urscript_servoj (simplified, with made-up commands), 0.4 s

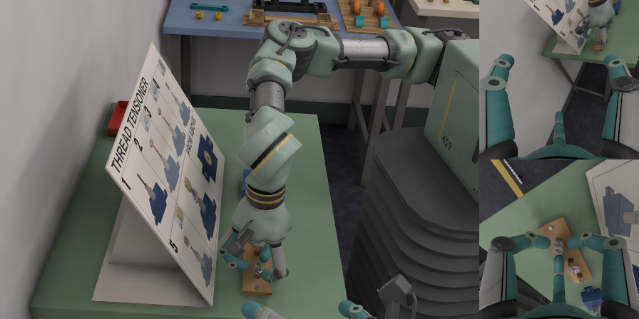R joints 100 -5 -100 76 -108 98 -63, 486 111 24, 0 0 -100, 37 -93 0, 29, tips 0 -23 133, 19 11 133, -19 11 132. L joints -25 126 -8 82 3 75 144, 514 415 207, 45 -77 -44, -85 -52 4, 142, tips 0 82 147, 71 -41 147, -71 -41 147. Torso joints 266. Base. Camera 679 816 742, -17 -81 -56, -98 17 5
right: servoj([1.7403, -0.0831, -1.7533, 1.3182, -1.8789, 1.7048, -1.1003])
right: rq_move(203)
right: set_thumb([0.000, -0.023, 0.133])
right: set_index([0.019, 0.011, 0.133])
right: set_middle([-0.019, 0.011, 0.132])
left: servoj([-0.4298, 2.1935, -0.1430, 1.4302, 0.0454, 1.3097, 2.5095])
left: rq_move(0)
left: set_thumb([0.000, 0.082, 0.147])
left: set_index([0.071, -0.041, 0.147])
left: set_middle([-0.071, -0.041, 0.147])
set_torso([0.266])
set_base([0.000, 0.000, 0.0000])

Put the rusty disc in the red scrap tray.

right: servoj([1.8025, -0.0118, -1.7142, 1.4008, -1.8653, 1.7650, -1.0631])
right: rq_move(186)
right: set_thumb([0.000, -0.027, 0.133])
right: set_index([0.023, 0.013, 0.133])
right: set_middle([-0.023, 0.013, 0.133])
left: servoj([-0.4286, 2.1949, -0.1433, 1.4309, 0.0459, 1.3092, 2.5106])
